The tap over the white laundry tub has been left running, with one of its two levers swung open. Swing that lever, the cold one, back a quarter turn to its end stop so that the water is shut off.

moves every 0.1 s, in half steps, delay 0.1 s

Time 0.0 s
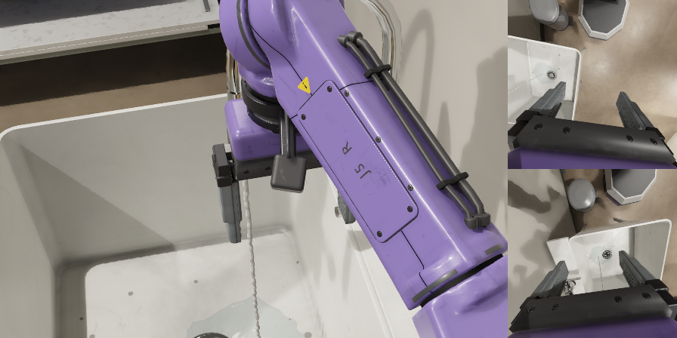C543 R500639380500600500402500481094e534620313 L394634372500600500402500481094e324579326

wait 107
R501510507502496495481
R501520513507494490462
R503536523510488482500
R502548529511486479480
R503560538514482473500
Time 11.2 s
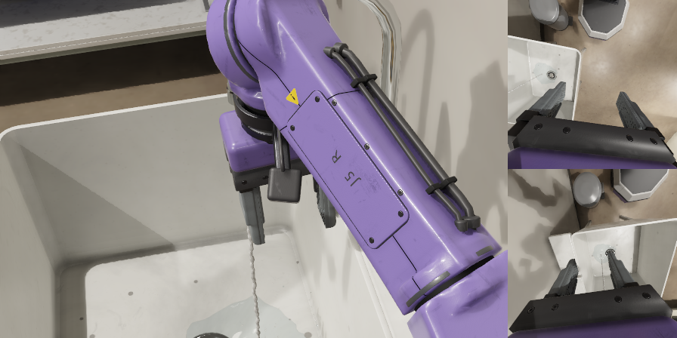C543 R500644384509599505404510475038e534621313 L394634372500600500402500481094e324579326

R501566542518480469481
R499568543519478467500
R497568542519476467481
R497568542519476467500
R497568542519476467500
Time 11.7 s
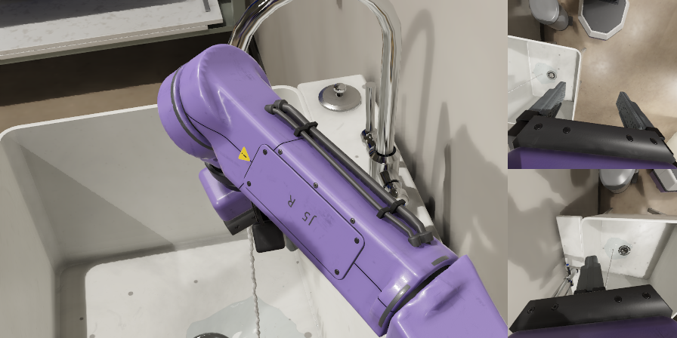C543 R500660393531593521415537463000e533623316 L394634372500600500402500481094e324579326

R497566542519478467500
R496566544519478467500
R498566545519478467500
R501564546519476467500
R505562548519476467500
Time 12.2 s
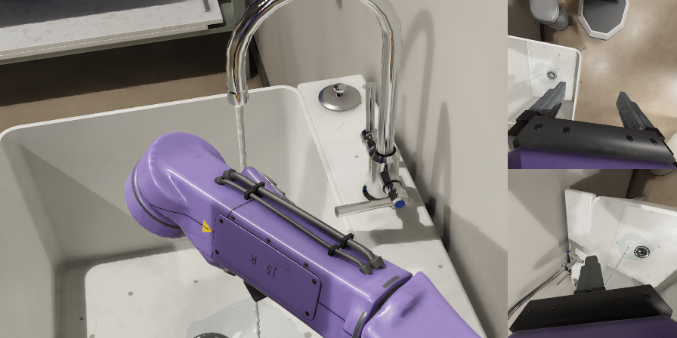C543 R500675403548578540435562457000e532627321 L394634372500600500402500481094e324579326

R509562550519478467500
R512560553521478468500
R516556553521478468500
R518550549518478469500
R519542546515480471500
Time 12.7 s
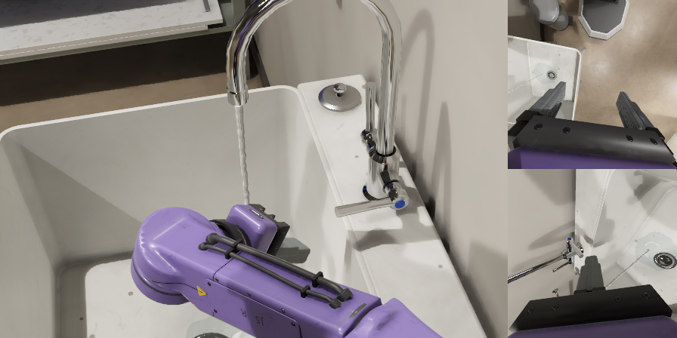C543 R503688415557558559460582458000e529633325 L394634372500600500402500481094e324579326

R517530536511484479500
R515522526509490484500
R507510514506494492500
hold
hold
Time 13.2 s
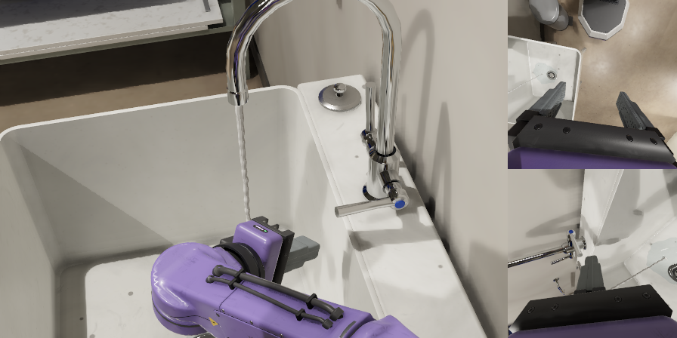C543 R505692421557547567473588461000e528636327 L394634372500600500402500481094e324579326

R501500498
hold
hold
hold
hold
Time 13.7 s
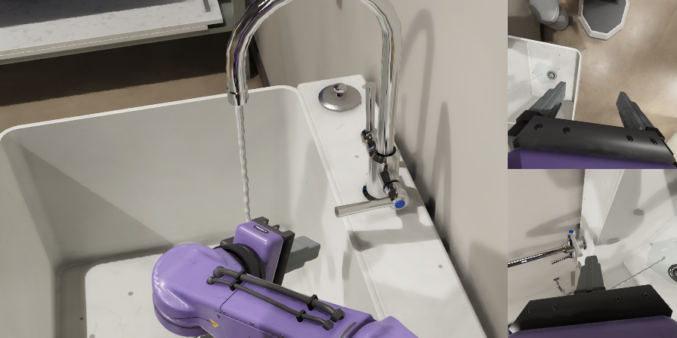C543 R506692420557547567473588461000e528636327 L394634372500600500402500481094e324579326

hold
hold
hold
hold
hold
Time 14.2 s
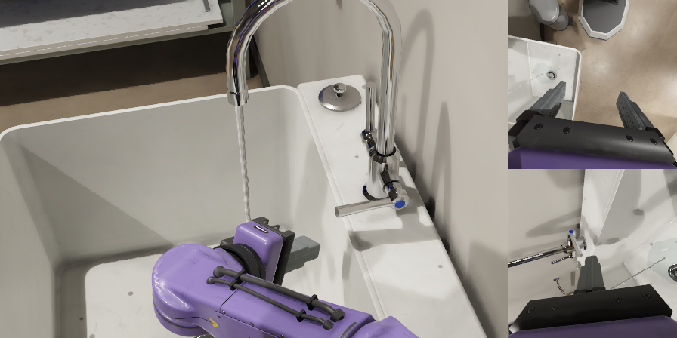C543 R506692420557547567473588461000e528636327 L394634372500600500402500481094e324579326

hold
hold
hold
hold
hold
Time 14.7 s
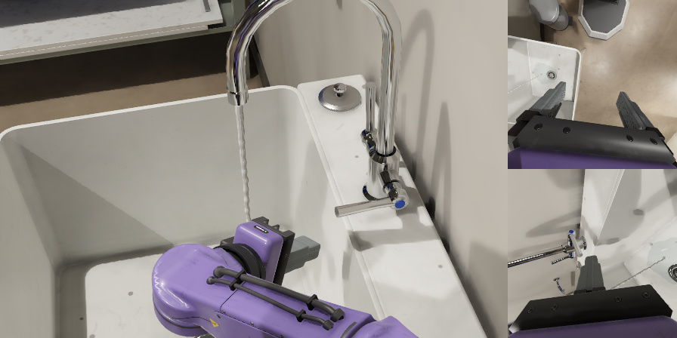C543 R506692420557547567473588461000e528636327 L394634372500600500402500481094e324579326

hold
hold
hold
R500500500
hold
